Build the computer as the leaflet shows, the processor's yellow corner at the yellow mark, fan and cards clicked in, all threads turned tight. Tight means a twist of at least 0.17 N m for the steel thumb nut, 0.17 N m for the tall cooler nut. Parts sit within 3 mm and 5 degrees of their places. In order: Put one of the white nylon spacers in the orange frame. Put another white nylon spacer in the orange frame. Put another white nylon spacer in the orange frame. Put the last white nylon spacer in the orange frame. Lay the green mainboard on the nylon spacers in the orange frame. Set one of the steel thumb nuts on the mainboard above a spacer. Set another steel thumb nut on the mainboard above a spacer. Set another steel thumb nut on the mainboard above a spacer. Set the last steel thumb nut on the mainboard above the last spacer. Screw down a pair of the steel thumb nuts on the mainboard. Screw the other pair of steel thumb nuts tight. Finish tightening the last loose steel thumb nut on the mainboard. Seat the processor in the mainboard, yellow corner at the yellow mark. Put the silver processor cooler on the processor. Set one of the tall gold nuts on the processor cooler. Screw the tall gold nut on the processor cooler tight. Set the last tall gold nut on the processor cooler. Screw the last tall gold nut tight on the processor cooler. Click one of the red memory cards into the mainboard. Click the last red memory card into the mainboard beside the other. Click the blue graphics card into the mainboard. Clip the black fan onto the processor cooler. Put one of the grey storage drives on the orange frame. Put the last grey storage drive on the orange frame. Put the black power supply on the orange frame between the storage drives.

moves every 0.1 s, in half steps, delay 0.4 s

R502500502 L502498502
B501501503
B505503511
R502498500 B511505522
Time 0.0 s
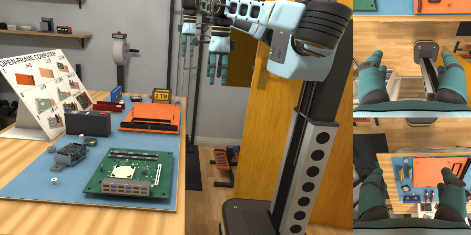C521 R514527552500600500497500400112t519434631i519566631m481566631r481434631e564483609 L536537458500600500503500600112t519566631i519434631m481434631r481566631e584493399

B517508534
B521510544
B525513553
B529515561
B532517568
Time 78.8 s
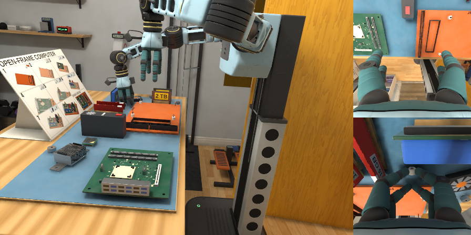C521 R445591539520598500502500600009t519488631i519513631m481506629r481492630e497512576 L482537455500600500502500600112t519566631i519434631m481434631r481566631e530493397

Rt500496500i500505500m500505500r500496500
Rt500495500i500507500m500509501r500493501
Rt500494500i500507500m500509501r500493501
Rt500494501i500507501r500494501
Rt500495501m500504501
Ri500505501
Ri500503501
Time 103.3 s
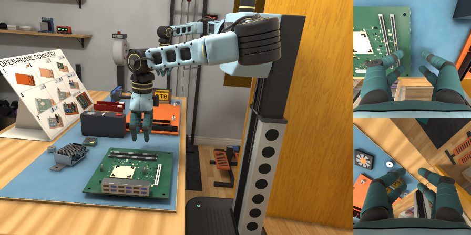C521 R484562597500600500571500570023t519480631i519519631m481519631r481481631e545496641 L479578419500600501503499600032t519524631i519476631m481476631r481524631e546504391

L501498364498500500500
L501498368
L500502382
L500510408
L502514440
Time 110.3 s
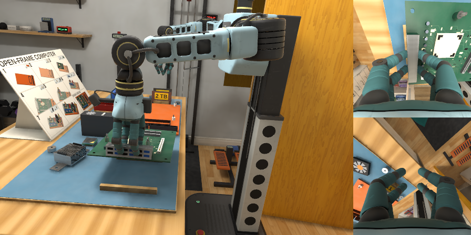C521 R483562606500600500571500570023t519480631i519519631m481519631r481481631e545496650 L478568381500600500509500600013t519515630i519486630m481486631r481515631e552502398

L506502640506578498500i500544465m500544465r500455463
L506502640506578496500
L506502640506578496500
L506502640506578496500
L506502640506578496500e431510519
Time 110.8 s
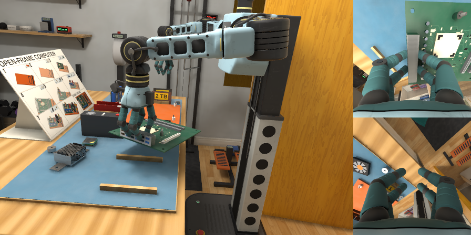C521 R483562606500600500571500570023t519480631i519519631m481519631r481481631e545496650 L478569407500600501556499583013t519515630i519486630m481486631r481515631e554502398

L506502640504578496500e425508523
L508502638504576496500e416506532
L508502638502576496500
L508502638502576496500
L506502638502578496500
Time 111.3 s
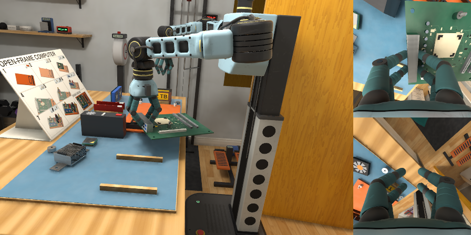C521 R483562606500600500571500570023t519480631i519519631m481519631r481481631e545496650 L479570436503600501591497540013t519515630i519486630m481486631r481515631e545504400

L506502638502578496500
L506502638500576494500
L508502638500576496500
L508502638500576496500e409508601
L507502636500576496500
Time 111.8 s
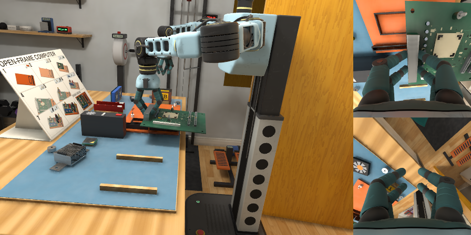C521 R483562606500600500571500570023t519480631i519519631m481519631r481481631e545496650 L480572462505600499600495492013t519515630i519486630m481486631r481515631e527506408

L507502636498576496500
L507502636498578498500
L508502638498578498500
L507502636498576498500
L507502634498576498500e465500639
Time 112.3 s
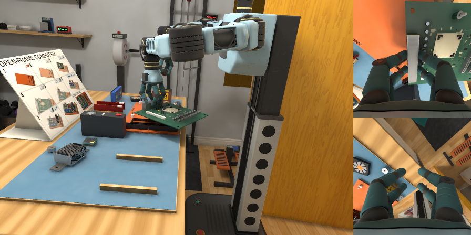C521 R483562606500600500571500570023t519480631i519519631m481519631r481481631e545496650 L480573493506600495576492436013t519515630i519486630m481486631r481515631e507509426

L507502628498572500500e477498636
L506500612498564500500e488496619
L506498588498550502500e495496601
L504498554498532502500
hold
